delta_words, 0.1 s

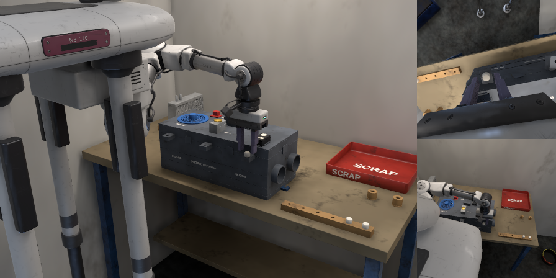R 104 511 1222, -1 100 0, -81 -1 59, 34. Base. Camera 670, -1 37 93, 100 2 0

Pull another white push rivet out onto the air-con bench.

R down 7 tipaway 0 B500500500
